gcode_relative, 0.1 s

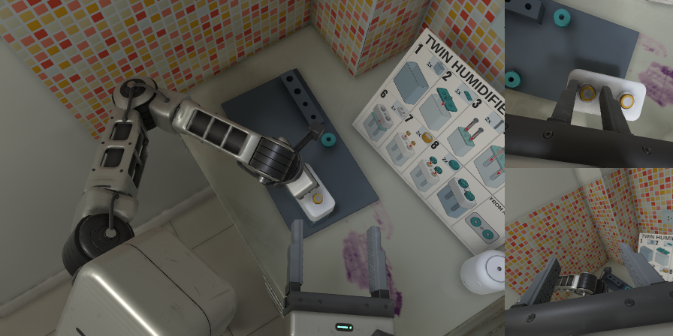R 363 80 544, 40 91 -10, 89 -41 -17, 80. L 429 280 151, 35 7 -93, 18 -98 0, 30. Base. Camera 258 -7 1108, 8 34 -94, 93 -36 -5

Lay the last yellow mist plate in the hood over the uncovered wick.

T1 G91 G1 X0.0 Y0.0 Z0.0 A0.0 B0.0 C0.0 S69.9
T2 G91 G1 X0.0 Y0.0 Z0.0 A0.0 B0.0 C0.0 S31.1
